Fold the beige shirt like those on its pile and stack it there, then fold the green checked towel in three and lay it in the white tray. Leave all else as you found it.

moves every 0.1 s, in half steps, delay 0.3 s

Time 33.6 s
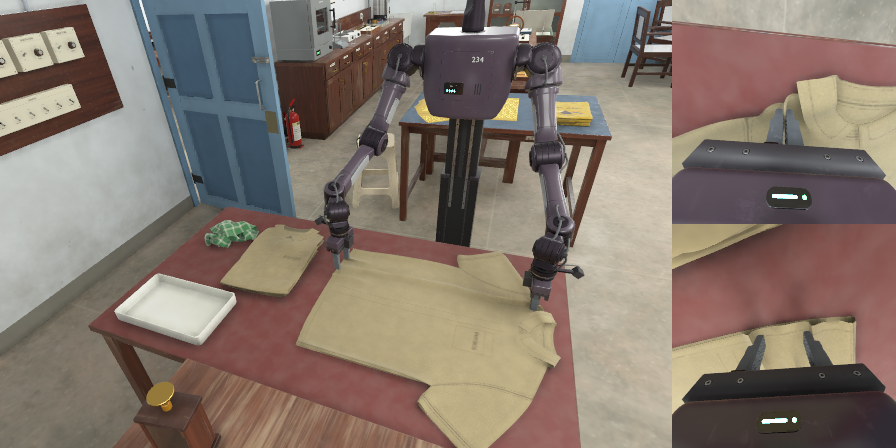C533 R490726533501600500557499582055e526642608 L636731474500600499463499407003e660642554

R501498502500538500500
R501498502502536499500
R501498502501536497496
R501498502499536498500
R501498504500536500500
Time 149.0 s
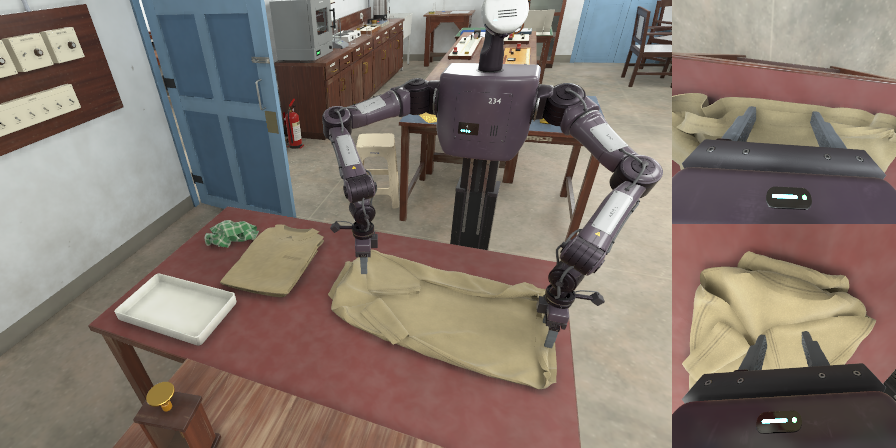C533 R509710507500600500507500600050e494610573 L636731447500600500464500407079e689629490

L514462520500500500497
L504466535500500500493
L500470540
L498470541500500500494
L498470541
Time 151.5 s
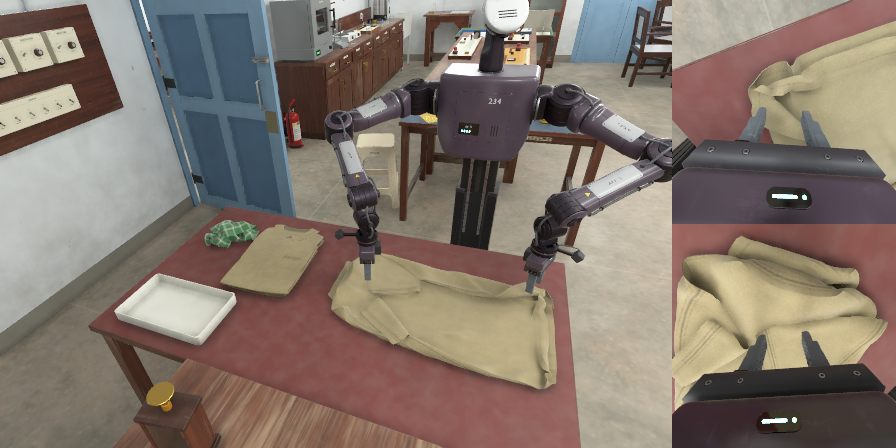C533 R512718508500600500505500600050e495614571 L635718484497600498426497433050e706622496

R508516504 L492516535499528503500
R506518504 L495520521501516502500
R501520502 L498520507500506500500
R500524500 L501524502
R501526502 L503528501
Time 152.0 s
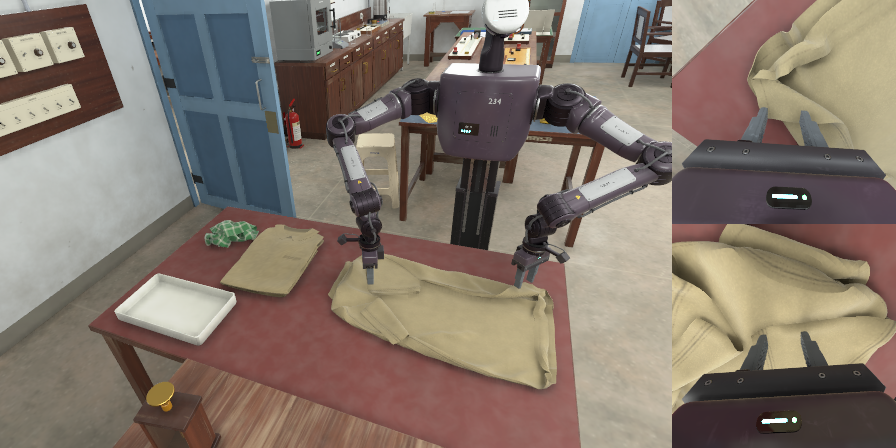C533 R514723508500600500504500600047e496617570 L633723492496600498412495453046e705625496

R501524504 L501524502
R501520502 L501518502
R501512502 L501512502
hold
hold
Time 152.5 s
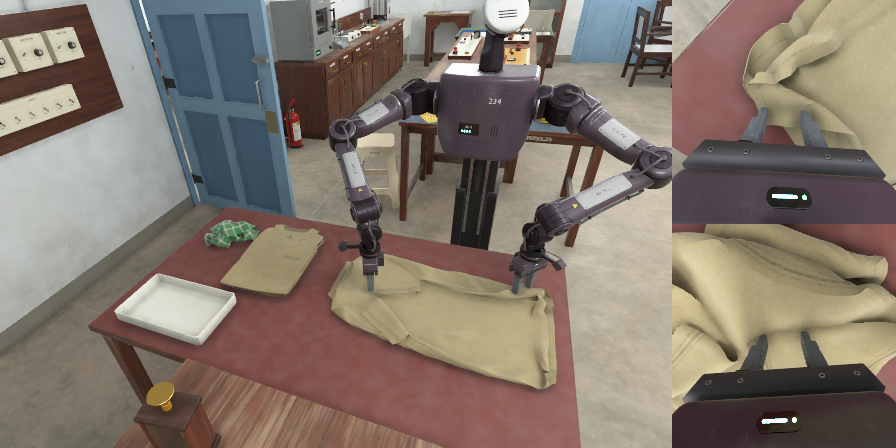C533 R514730508500600500504500600047e498620568 L633730492496600498412495453046e704628497

hold
R501504502500500500490 L501502502500500500490
R501504502500500500490 L501502502500500500490
R501504502500500500490 L501502502500500500490
R501504502500500500496
R501504504500500500503
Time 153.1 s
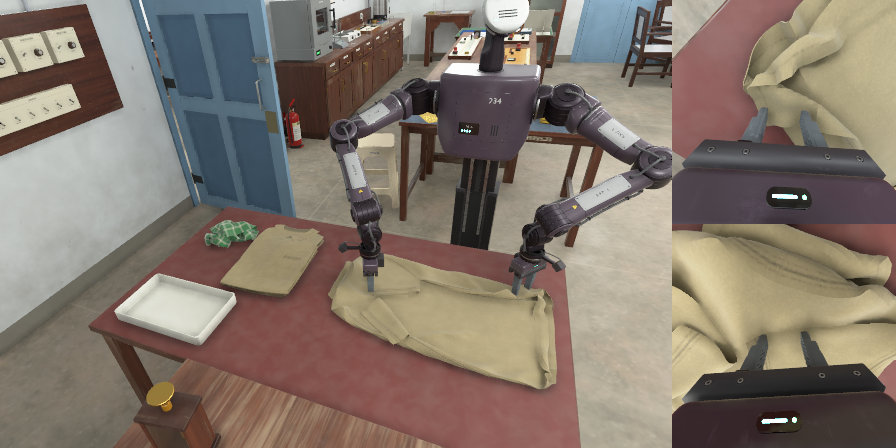C533 R514730508500600500504500600043e498620568 L633730492496600497412495454046e704628497

hold
hold
R500504504499500498490 L503502501500500500494
R500504504499500498490
R501504504500500500490
hold
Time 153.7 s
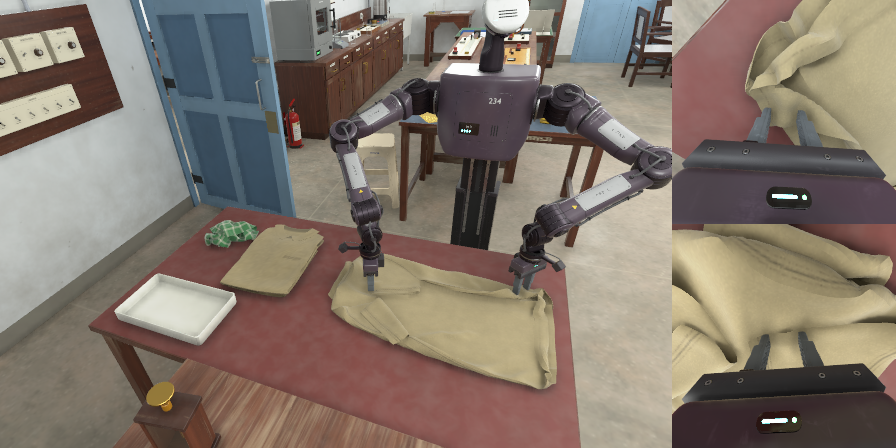C533 R514730507500600500504500600040e498620568 L633730492495600497411494454037e704628497

hold
hold
R500504504500500500495 L501502502500498500493
hold
hold
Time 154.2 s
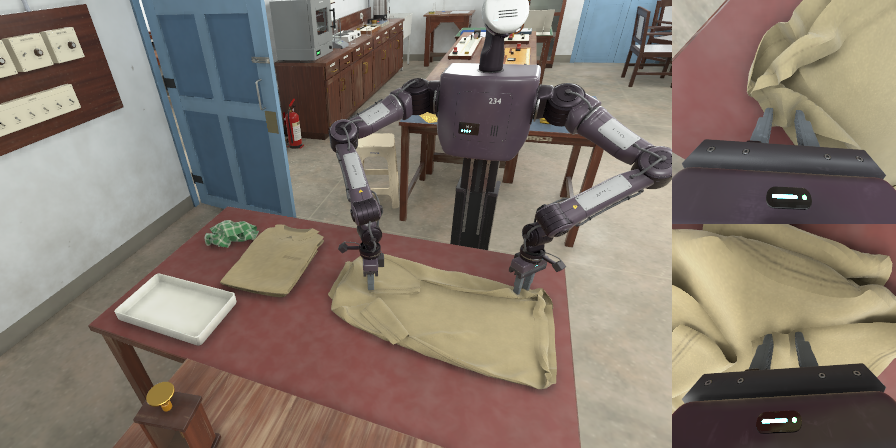C533 R514730508500600500504500600031e498620568 L633730492495600497411494454031e704628497

hold
hold
hold
R501504502500500500490 L501502502502500499493
R501504502500500500490
R499504503500500500503 L501502502500500500493
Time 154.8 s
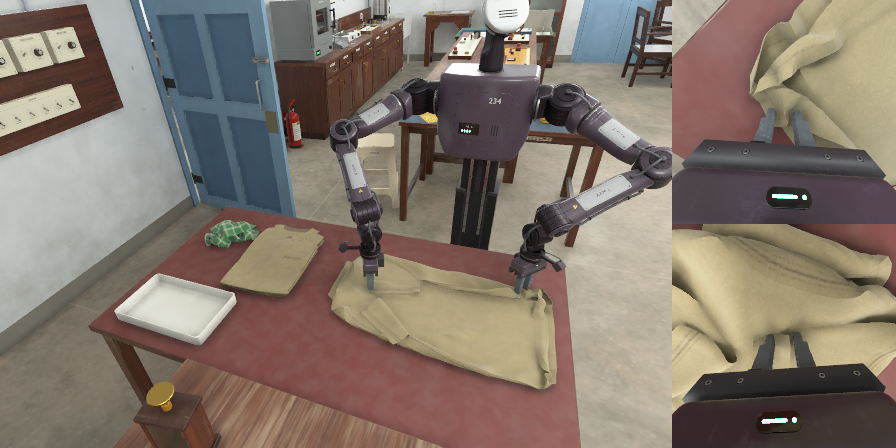C533 R514730508500600500504500600026e498620568 L633730492495600497412494453025e704628497

hold
hold
hold
R500504504500500500490 L501502502499500498492
R500504504500500500490
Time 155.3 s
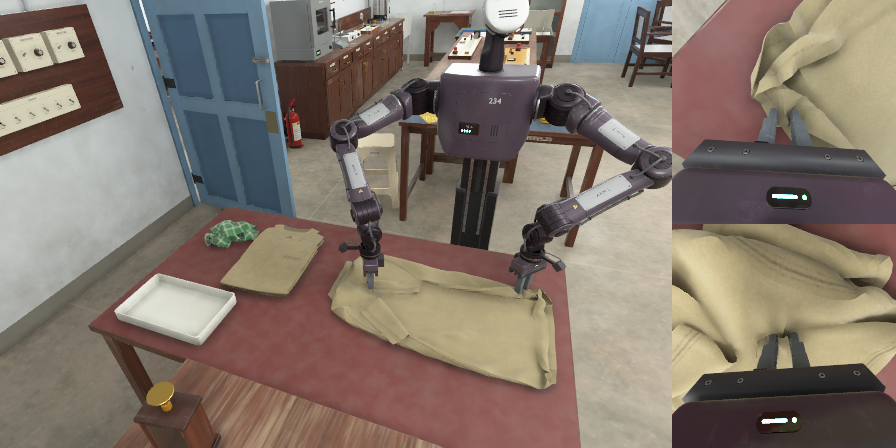C533 R514730508500600500503500600020e498620568 L633730492495600497412494453019e704628497

R500504504500500500490
hold
hold
R501504502
R501504502500500500496 L501502502500500500495
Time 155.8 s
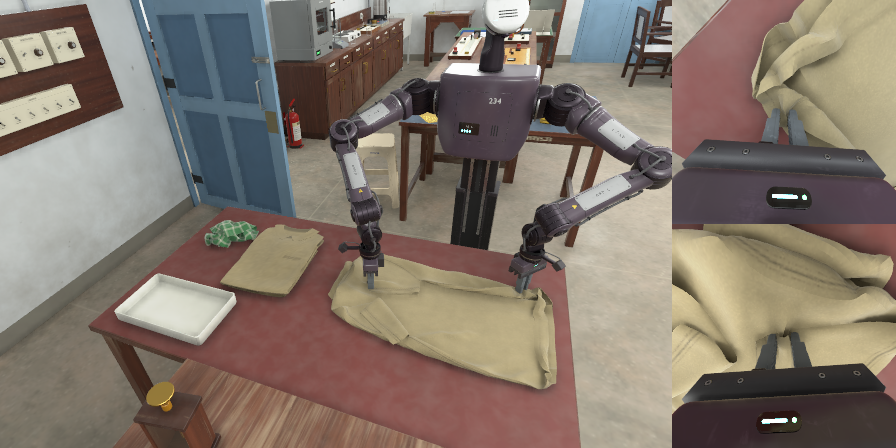C533 R514730508500600500503500600012e498620568 L633730492496600497412495453012e704628497

R499504503500500500496
hold
hold
hold
hold
hold
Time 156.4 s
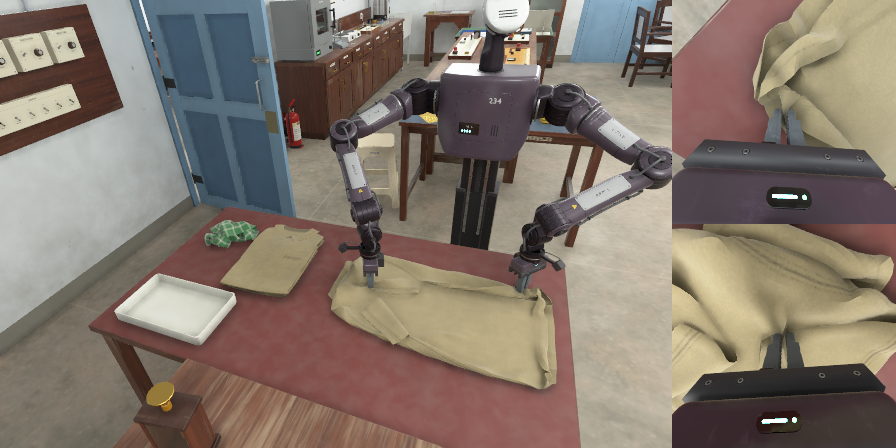C533 R514730508500600500503500600007e498620568 L633730492496600497412495454007e704628497

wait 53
R501494502 L503490497502504499500
R500484500 L504478494501508497500e497486492
R497476499500502500495 L504472492501508497500e497482491
R498472501 L504470494501508497490
R501474502 L505470496501508497500
R500474500 L505470496501508497500
R499474498 L504472494501510497500
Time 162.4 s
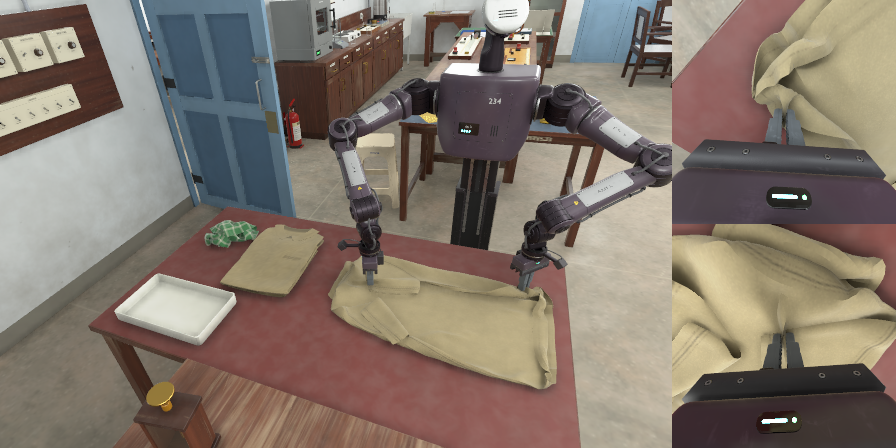C533 R513726507500600500504500600006e497618569 L634725491497600498409497459006e704625495

R501476497 L504472492501510497500
R500476500 L506472493501508497500
R500476500 L505474496501508497500
L502484499
R501496502 L500494500499502498500
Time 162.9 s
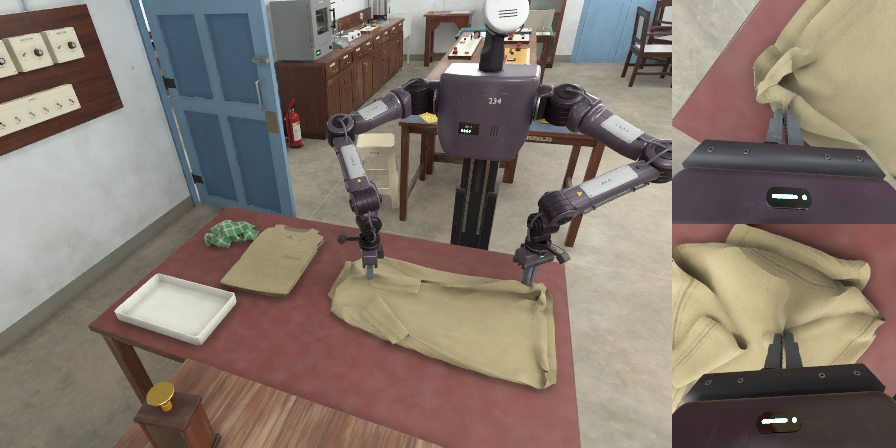C533 R513719506500600500504500600004e496615570 L635717489499600500406499467004e705621495

hold
hold
hold
hold
hold
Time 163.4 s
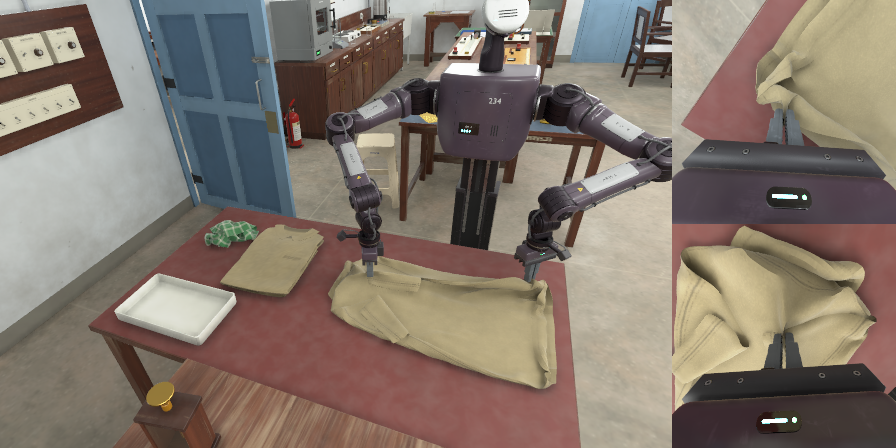C533 R513718506500600500504500600004e496615570 L635715488500600500405500469004e704621494

R500512504
R500526506e507506489
R503532508
R502530506
R500530506
R502528506500500500518
R502516506
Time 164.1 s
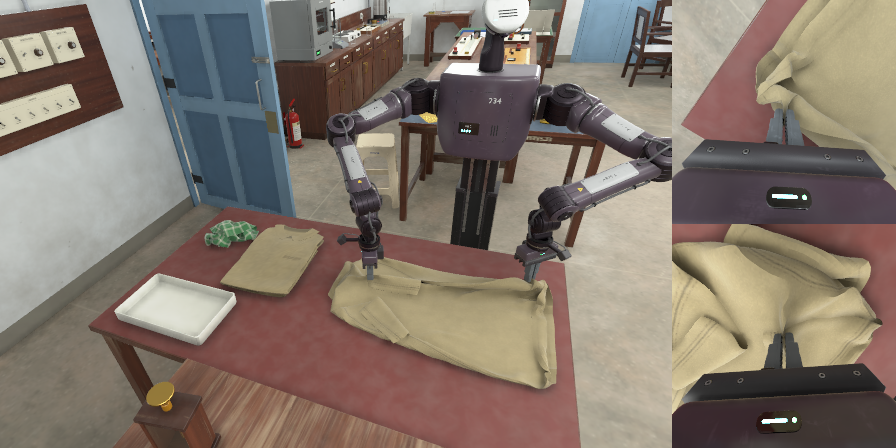C533 R514723507500600500504500600004e497617569 L635715488500600500405500469004e704620494

R501504504
hold
hold
hold
R501500502500500500522
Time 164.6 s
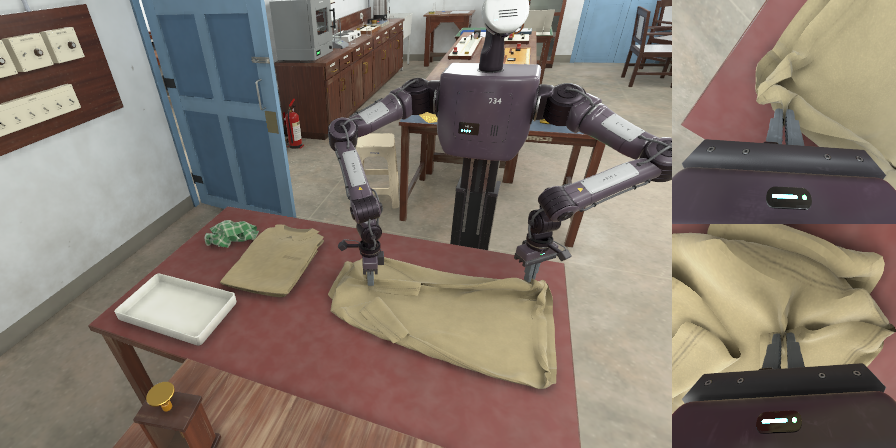C533 R514728508500600500504500600021e497619568 L635715488500600500405500469004e704620494

hold
hold
hold
hold
hold
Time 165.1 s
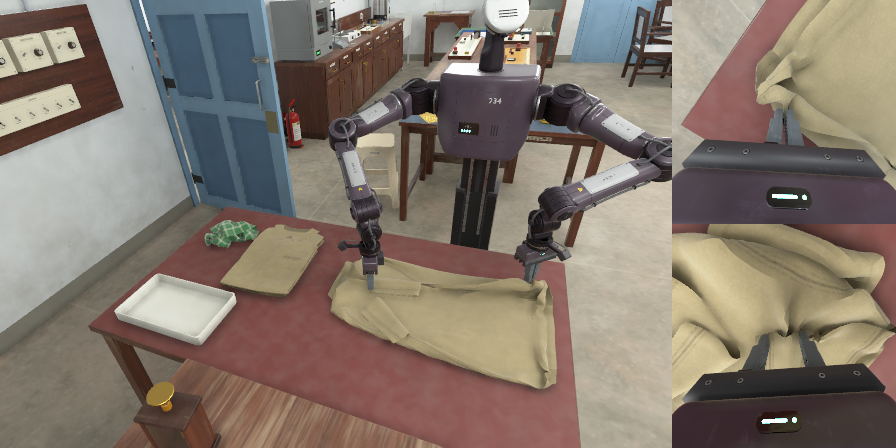C533 R514728508500600500504500600044e497619568 L635715488500600500405500469004e704621494

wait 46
R501496502
R504486500
R508476499498502501500
R510472498
R511470500500504500500
R511470500
R515472499500504500500
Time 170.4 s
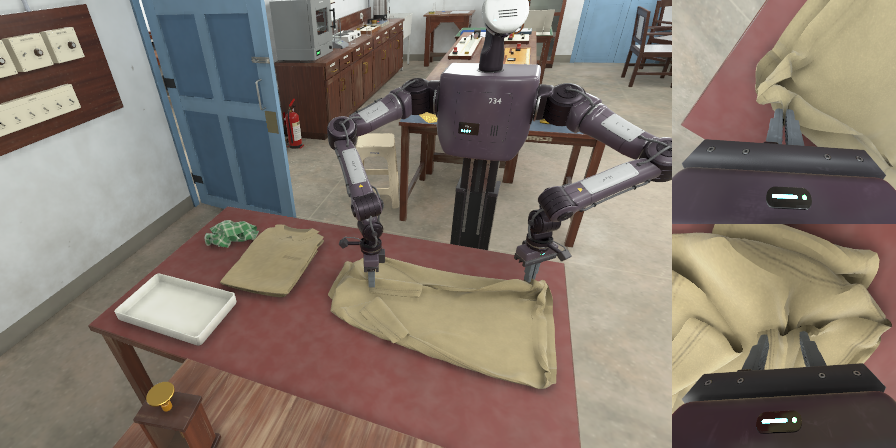C533 R515724507500600500505500600044e497617569 L635715488500600500405500469004e704621494

R526482497500506500500
R536494493500506500500
R526498497500504500500
hold
hold
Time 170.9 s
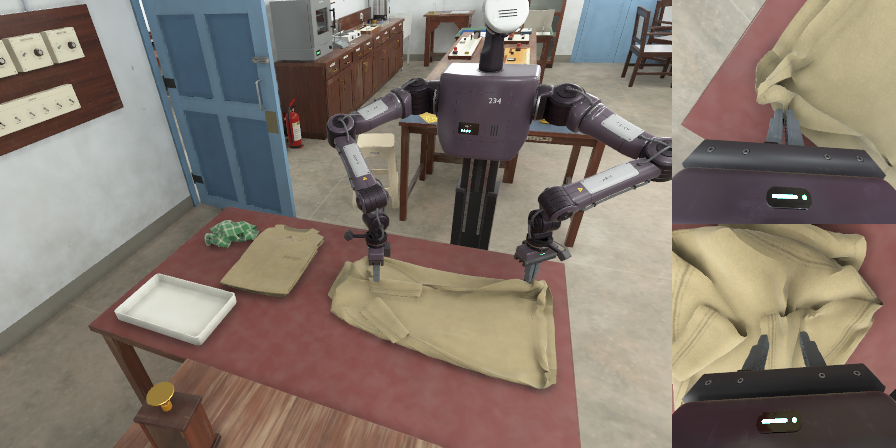C533 R521719506500600500510500600044e497616568 L635715488500600500405500469004e704621494

L501498504
R501502502
R503508501
R506516500
R506524500
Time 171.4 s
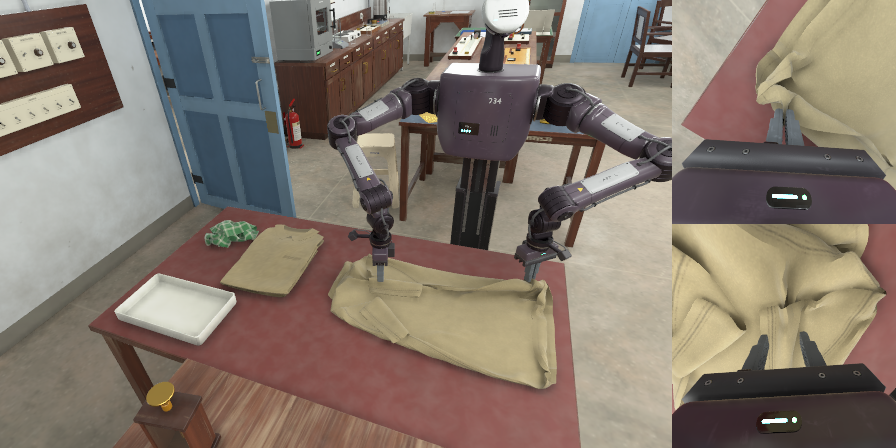C533 R522719506500600500511500599044e497616567 L635715488500600500405500469004e704620494

R506530500
R508530499
R509528501
R507524502
R506520500
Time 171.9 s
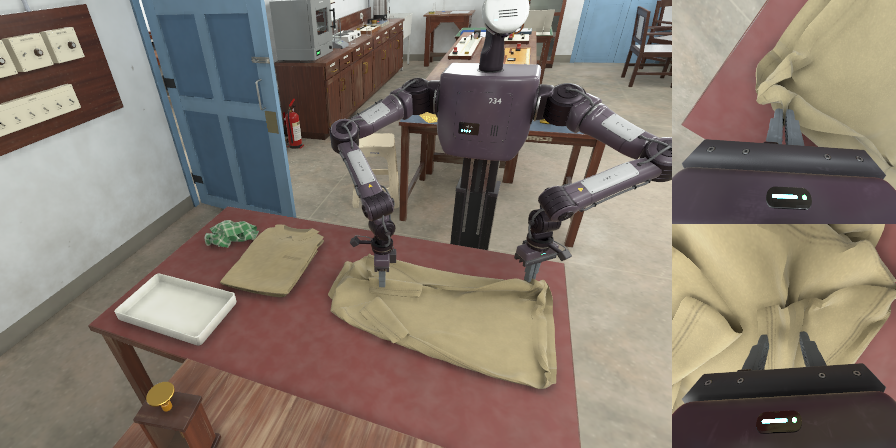C533 R524726505500600500511500599044e499620565 L635715488500600500405500469004e704620494

R503512501
hold
hold
hold
R501504502500500500490
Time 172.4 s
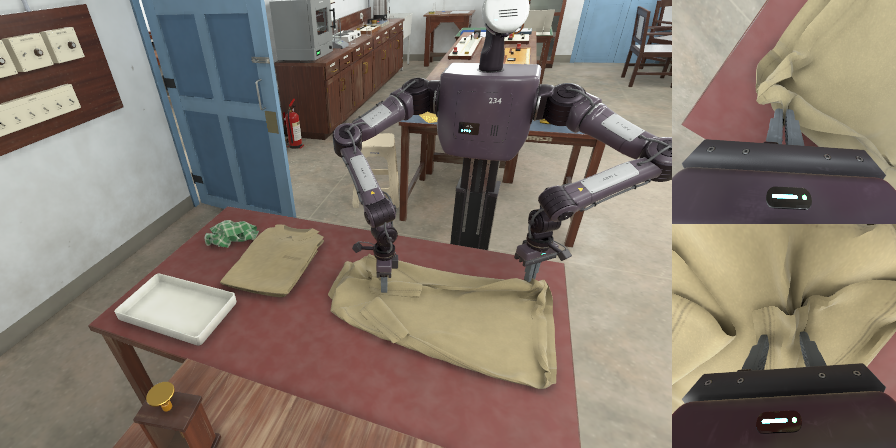C533 R525730505500600500510500599044e501622564 L635715488500600500405500469004e704620494

R501502502500500500490
R501502502500500500490
hold
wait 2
R501502504500500500492
hold
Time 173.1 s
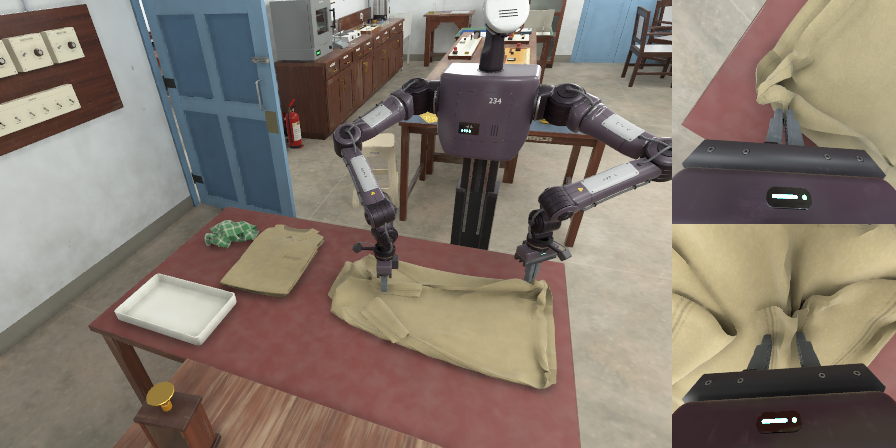C533 R525730505500600500510500599034e501622564 L635715488500600500405500469004e704620494

hold
hold
R500502504
hold
R500502504500500500492
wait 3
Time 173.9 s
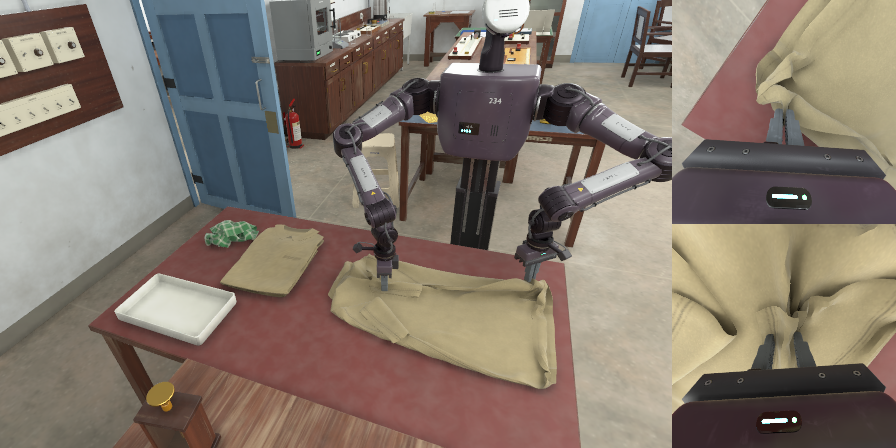C533 R525730505500600500510500599021e501622564 L635715488500600500405500469004e704620494

R500502504500500500492
hold
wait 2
R500502504500500500494
hold
hold
